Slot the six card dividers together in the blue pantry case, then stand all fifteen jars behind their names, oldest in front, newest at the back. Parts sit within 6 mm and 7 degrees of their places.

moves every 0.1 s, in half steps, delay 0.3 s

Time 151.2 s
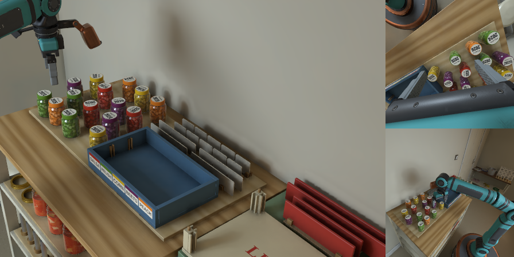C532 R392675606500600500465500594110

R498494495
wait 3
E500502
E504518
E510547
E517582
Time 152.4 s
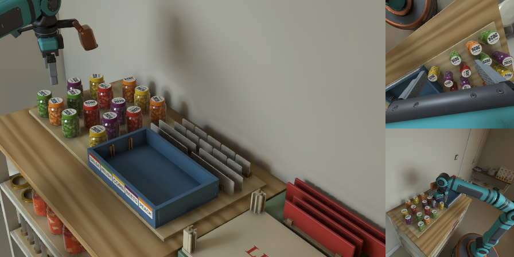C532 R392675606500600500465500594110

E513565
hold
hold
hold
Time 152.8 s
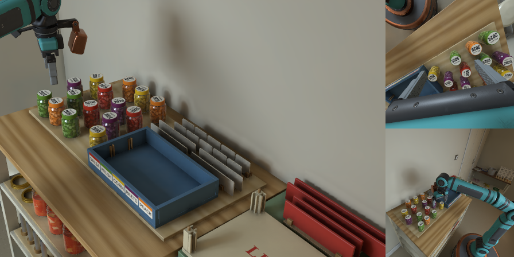C532 R392675606500600500465500594110

hold
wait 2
R522498493500500500460
R549498489500502500460
R587498484500510500460
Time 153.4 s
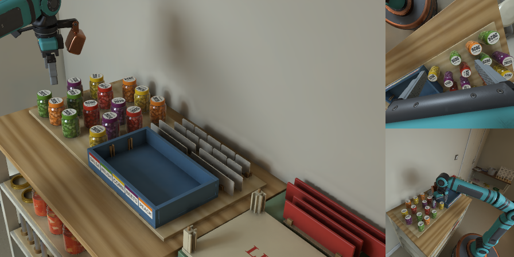C532 R392675606500600500465500594110

R617498478500516500460
R637498475500528500460
R645498474500536500475
R646498471501544498500
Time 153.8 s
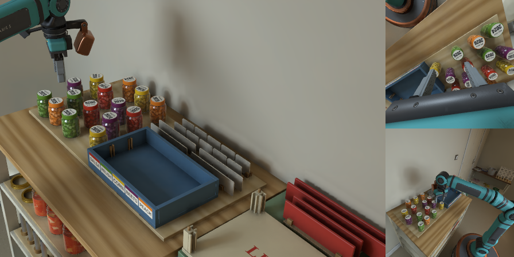C532 R401675604500600500467500594056

R646498472500548498500
R647498472498550498500
R647498472498550498500
R649500472498550498500
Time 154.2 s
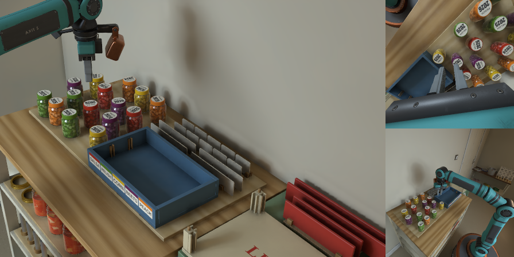C532 R424675601499600500487500599021

R649502471500550498500
R648508473500550498500
R645516473500550500500
R642530473500552500500
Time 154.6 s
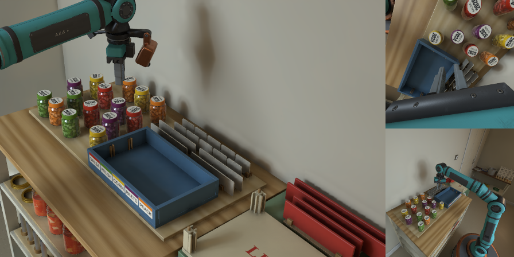C532 R449675597500600500515500599021

R639542474500552500500
R632556474499550498500
R627568475499550498500
R619582476499548498500
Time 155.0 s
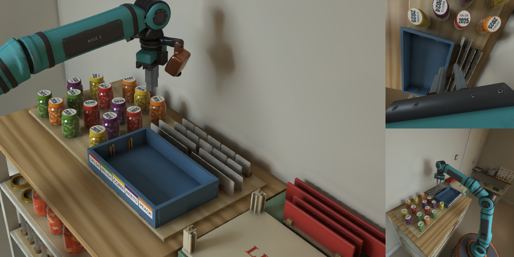C532 R472679593499600500543500591021

R613592479499546498500
R603604480499538498500
R594608483501530499500
R575596486501520499500
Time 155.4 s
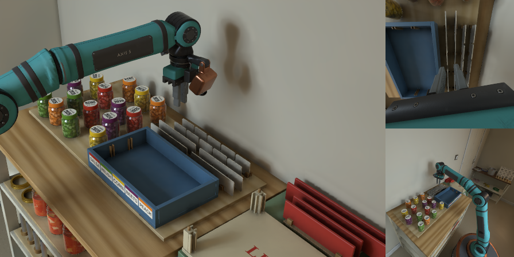C532 R491688590500600500564500577021

R556578488
R530548491
hold
hold
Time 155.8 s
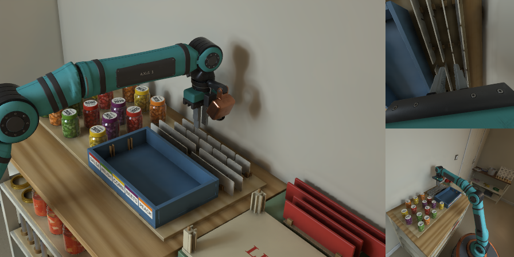C532 R508707587500600500578500563021

hold
hold
R501518498
R502540497500502500500
R502558497
